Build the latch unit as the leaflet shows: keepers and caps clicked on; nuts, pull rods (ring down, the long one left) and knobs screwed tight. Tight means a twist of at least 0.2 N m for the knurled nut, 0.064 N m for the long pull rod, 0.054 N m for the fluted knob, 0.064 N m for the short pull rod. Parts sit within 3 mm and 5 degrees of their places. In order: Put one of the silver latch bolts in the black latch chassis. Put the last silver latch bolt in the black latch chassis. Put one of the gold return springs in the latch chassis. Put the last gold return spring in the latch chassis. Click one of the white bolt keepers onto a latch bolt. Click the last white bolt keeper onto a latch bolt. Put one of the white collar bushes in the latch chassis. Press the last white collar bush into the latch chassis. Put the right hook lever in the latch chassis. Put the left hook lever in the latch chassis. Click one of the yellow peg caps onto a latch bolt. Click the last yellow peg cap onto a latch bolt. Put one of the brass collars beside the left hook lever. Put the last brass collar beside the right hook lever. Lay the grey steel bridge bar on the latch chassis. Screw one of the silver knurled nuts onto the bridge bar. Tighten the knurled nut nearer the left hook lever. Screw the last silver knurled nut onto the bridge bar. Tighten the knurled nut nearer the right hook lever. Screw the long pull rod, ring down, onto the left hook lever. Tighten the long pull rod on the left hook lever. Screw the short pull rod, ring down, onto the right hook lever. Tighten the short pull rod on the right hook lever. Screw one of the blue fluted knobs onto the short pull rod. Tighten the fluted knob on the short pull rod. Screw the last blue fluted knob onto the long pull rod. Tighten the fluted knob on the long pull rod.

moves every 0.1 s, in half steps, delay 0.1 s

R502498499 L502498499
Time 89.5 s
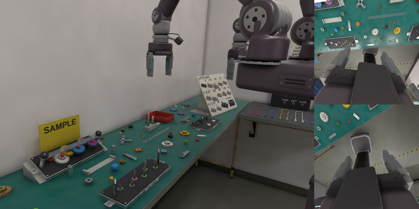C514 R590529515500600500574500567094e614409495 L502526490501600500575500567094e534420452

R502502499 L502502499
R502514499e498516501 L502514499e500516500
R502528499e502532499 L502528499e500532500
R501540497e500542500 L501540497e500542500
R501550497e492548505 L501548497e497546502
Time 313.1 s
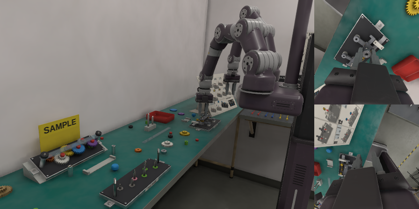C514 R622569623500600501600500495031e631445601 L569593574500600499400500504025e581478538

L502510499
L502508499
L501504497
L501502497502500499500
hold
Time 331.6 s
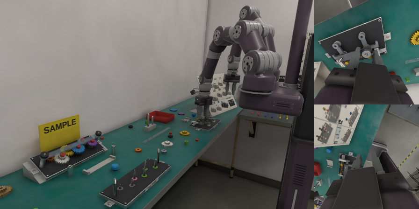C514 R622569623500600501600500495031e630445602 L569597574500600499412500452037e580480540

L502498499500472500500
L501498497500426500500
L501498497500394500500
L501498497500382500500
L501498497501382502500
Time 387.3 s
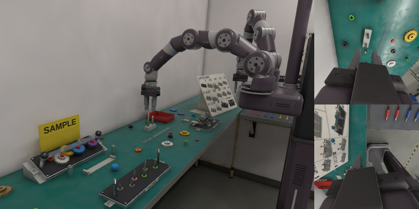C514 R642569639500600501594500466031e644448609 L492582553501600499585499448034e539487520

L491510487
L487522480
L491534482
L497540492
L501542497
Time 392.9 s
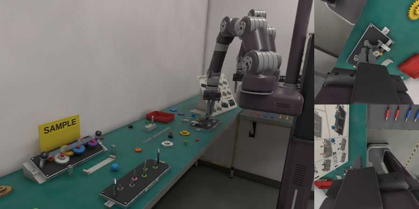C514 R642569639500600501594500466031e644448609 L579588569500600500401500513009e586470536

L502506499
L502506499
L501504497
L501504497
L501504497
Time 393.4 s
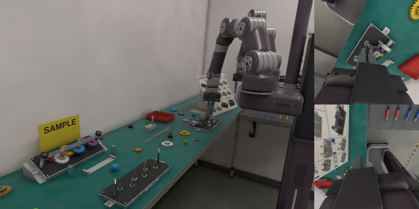C514 R642569639500600501594500466031e644448609 L579589569500600499401500513009e586471536

L501502497
L501502497
hold
L501500497
L501502497
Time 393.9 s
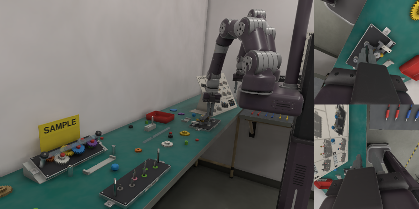C514 R642569639500600501594500466031e644448609 L579591569500600500401500513009e586472537

L501502497
L501498497
hold
hold
hold
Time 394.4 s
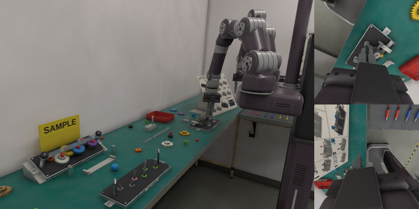C514 R642569639500600501594500466031e644448609 L579591569500600500401500513009e586472537

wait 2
L501498497500548500500
L501498497500596500500
L501498497500614500500
L499498498500614500500
L500498500500616500500
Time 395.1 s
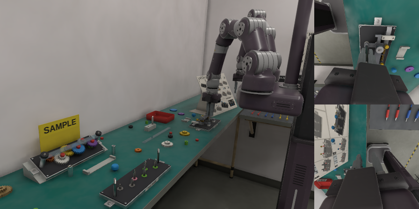C514 R642569639500600501594500466031e644448609 L579591569500600499431501573009e586472537

L502500499500616500500
L501500497501616502500
L501500497501616502500
L499500498500616500500
L499500498500616500500
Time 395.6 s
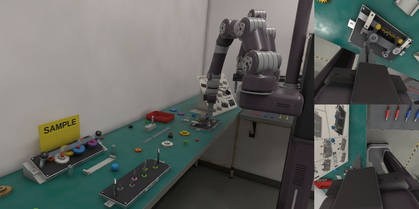C514 R642569639500600501594500466031e644448609 L579591569500600499533501594009e586472537

L499500498500616500500
L499500498501616502500
L499500498501616502500
L500500500500616500500
L500500500500616500500
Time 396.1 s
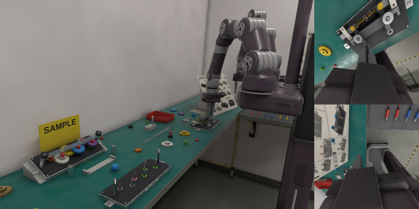C514 R642569639500600501594500466031e644448609 L579591569500600499599500513009e586472537

L501500497502616499500
L501500497502616499500
L501500497500616500500
L501500497500616500500
L501500497500616500500
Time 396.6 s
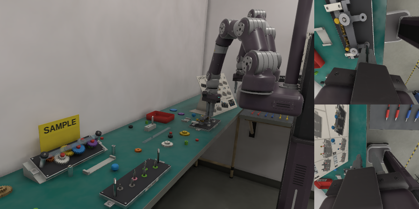C514 R642569639500600501594500466031e644448609 L579591569500600499557499418009e586472537

L502500496500616500500
L502500496500616500500
L501500497500616500500
L500500496500616500500
L500502496500616500500
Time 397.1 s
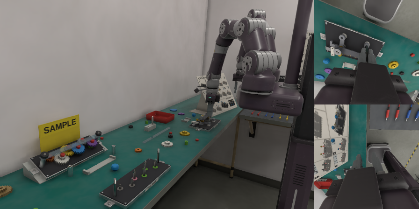C514 R642569639500600501594500466031e644448609 L579591569500600499453499412009e586472537

L500502496500608500500
L501502497500568500500
L501502497500524500500
hold
hold
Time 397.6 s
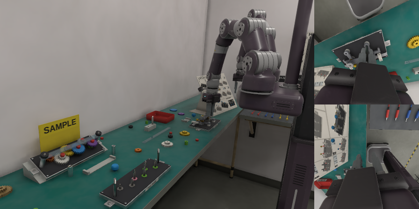C514 R642569639500600501594500466031e644448609 L579591569500600500410500457009e586472537

L501498497
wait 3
L501498497500500500514
L501498497500500500510
L500498500500498500500
L501500497500460500500
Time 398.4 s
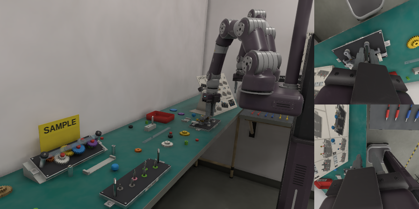C514 R642569639500600501594500466031e644448609 L579591569500600499410500457019e586472537

L500500496500412500500
L501500497500388500500
L501500497500382500500
L501498497500382500500
L501498497500382500500
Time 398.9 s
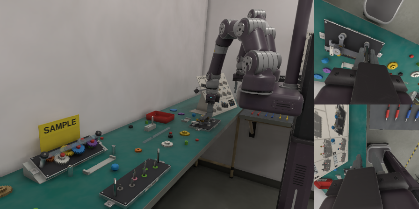C514 R642569639500600501594500466031e644448609 L579591569500600499475499403019e586472537

L502498499500382500500
L501498497500382500500
L501498497500382500500
L501498497500382500500
L501498497500382500500
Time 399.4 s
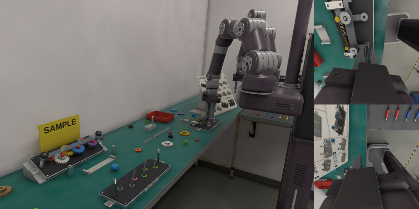C514 R642569639500600501594500466031e644448609 L579591569500600499576499435019e586472537

L501498497500382500500
L502498499500382500500
L502498499500382500500
L499498498500380500500
L499498498500382500500
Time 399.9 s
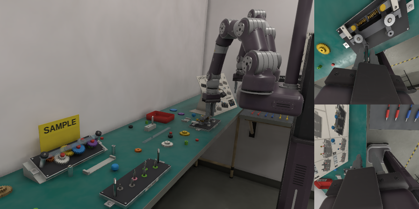C514 R642569639500600501594500466031e644448609 L579591569500600499595500530019e586472537

L501498497500382500500
L501498497500382500500
L501498497500382500500
L501498497501382502500
L501498497501382502500
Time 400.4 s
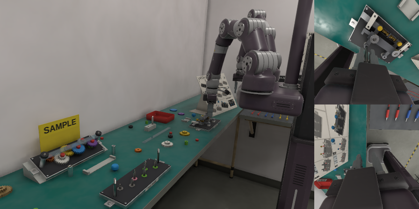C514 R642569639500600501594500466031e644448609 L579591569500600499504501600019e586472538

L501498497502382499500
L501498497502382499500
L501498497500380500500
L502498499498382501500
L502498499501386502500
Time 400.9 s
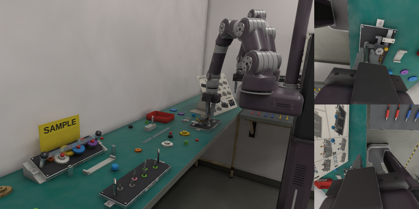C514 R642569639500600501594500466031e644448609 L579591568500600499412501547019e586472537

L501498497501424502500
L501498497500470500500
L499498498500494500500
hold
L501498497500500500481
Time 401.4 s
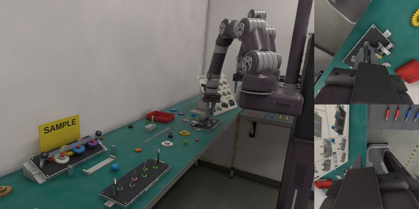C514 R642569639500600501594500466031e644448609 L579591569500600499400500502019e586472537

hold
hold
hold
L501498497500504500500
L501498497500542500500
L501500497500588500500
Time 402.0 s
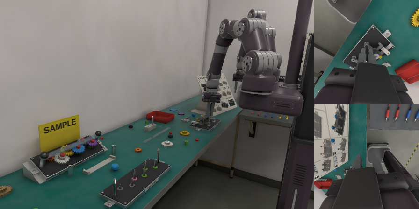C514 R642569639500600501594500466031e644448609 L579591569500600499400500503009e586472537

L501500497500612500500
L501500497502618499500
L499500498502618499500
L500500500500618500500
L500500500500618500500
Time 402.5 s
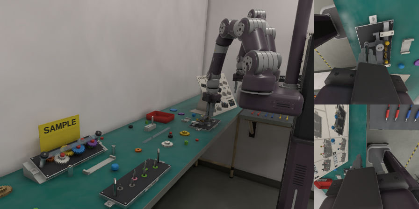C514 R642569639500600501594500466031e644448609 L579591568500600500448500585009e586472537

L502500499500620500500
L501500497500620500500
L501500497500618500500
L501500497500616500500
L501500497500618500500
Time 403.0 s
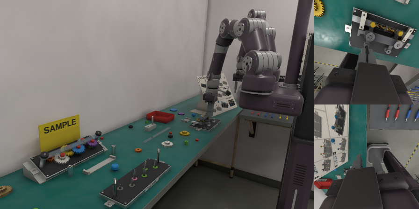C514 R642569639500600501594500466031e644448609 L579591569500600500554500584009e586472537

L501500497500620500500
L501500497500620500500
L501500497500620500500
L501500497500618500500
L501500497500618500500
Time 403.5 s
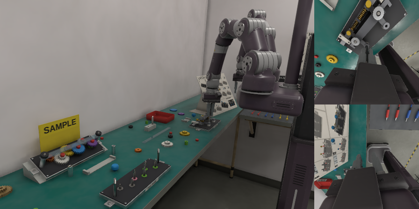C514 R642569639500600501594500466031e644448609 L579591569501600500599499488009e585472537

L501500497500618500500
L501500497500620500500
L501500497500618500500
L501500497500618500500
L501500497500618500500
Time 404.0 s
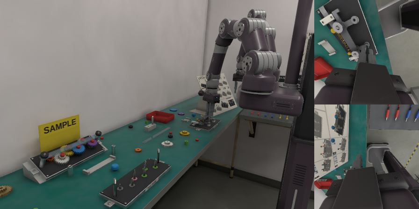C514 R642569639500600501594500466031e644448609 L579591569501600499532499405009e585472537

L501500497500618500500
L501500497500620500500
L501500497500618500500
L500500496500616500500
L500500496500580500500
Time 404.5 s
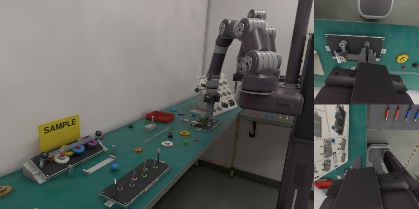C514 R642569639500600501594500466031e644448609 L579591569500600498429499429009e586472538

hold
L501500497500506500500
hold
hold
L501500497500498500514
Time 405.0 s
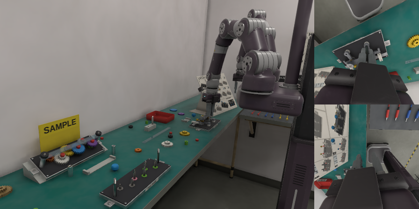C514 R642569639500600501594500466031e644448609 L579591569500600499409500459009e586472538

L501500497500498500510
L499498498500496500500
L499498498501460502500
L502498499501412502500
L502498499500388500500
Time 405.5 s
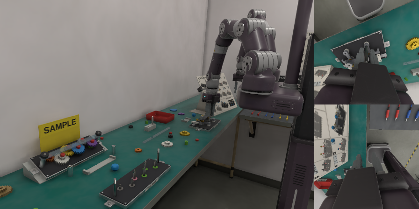C514 R642569639500600501594500466031e644448609 L578591569500600499415499448019e586472538

L501498497502382499500
L501498497500382500500
L501498497500382500500
L502498499500382500500
L501498497500382500500
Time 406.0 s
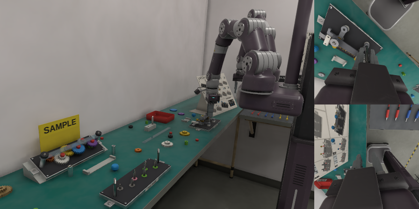C514 R642569639500600501594500466031e644448609 L579591569501600499507499400019e585472537

L501498497500382500500
L499498498500380500500
L500498500500382500500
L502500499500382500500
L501500497500382500500
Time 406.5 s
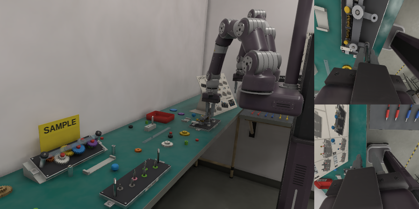C514 R642569639500600501594500466031e644448609 L579591569501600500593499462019e585472537

L501498497500382500500
L501498497500382500500
L501498497502382499500
L501498497502380499500
L501498497500382500500
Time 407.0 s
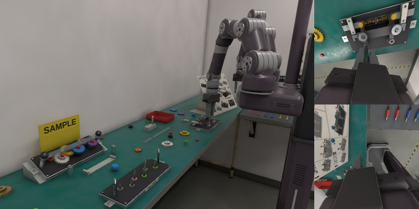C514 R642569639500600501594500466031e644448609 L579591569500600500574500567019e586472538

L501500497500382500500
L501500497500382500500
L501498497500382500500
L501498497500382500500
L501498497502382499500
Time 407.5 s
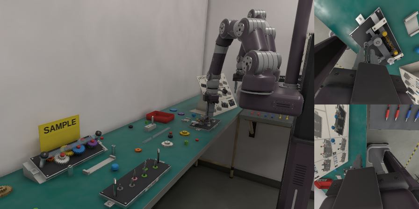C514 R642569639500600501594500466031e644448609 L579591569500600499472501596019e586472538

L501498497502382499500
L501498497500382500500
L501498497500386500500
L502498499500422500500
L501498497500468500500
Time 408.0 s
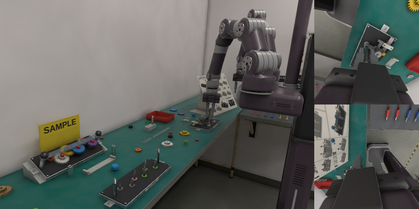C514 R642569639500600501594500466031e644448609 L579591568500600499402501518019e586472538

hold
L499500498
hold
L501498497501500502481
hold
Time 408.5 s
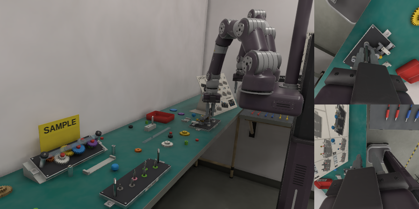C514 R642569639500600501594500466031e644448609 L579591569500600499400501504019e585472538

hold
hold
L502498499500504500500
L502498499500540500500
L499498498500588500500
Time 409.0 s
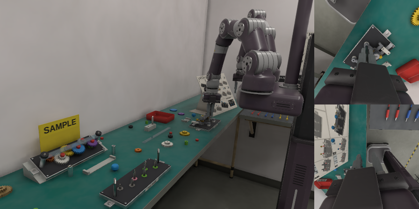C514 R642569639500600501594500466031e644448609 L579591568500600499400500505009e586472538

L499498498500612500500
L501498497500616500500
L501498497500618500500
L501498497500618500500
L501498497500618500500
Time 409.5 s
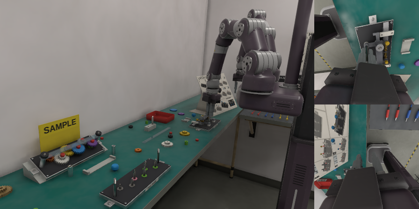C514 R642569639500600501594500466031e644448609 L579591569500600499448501586009e586472538

L502498499500618500500
L501498497500618500500
L501498497500618500500
L501498497500618500500
L501498497500618500500
